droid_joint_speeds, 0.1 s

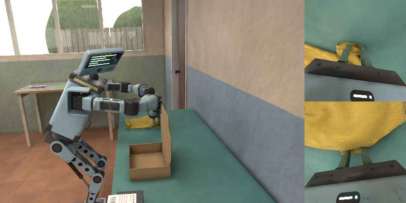R joints 113 16 -91 73 84 -85 -55, 586 -71 19, 0 0 -100, 92 38 0, 32. L joints 106 38 -80 89 -101 91 -27, 565 216 20, 0 0 -100, 98 22 0, 31. Torso joints 365. Base. Camera 400 -1762 693, 9 96 -27, 99 -10 -3

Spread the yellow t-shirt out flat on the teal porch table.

[-0.03, 0.00, -0.01, 0.00, -0.02, 0.03, 0.00, 0.71, -0.03, 0.01, -0.01, 0.01, -0.02, -0.03, 0.01, 0.72, 0.000, 0.000, 0.000, 0.00]
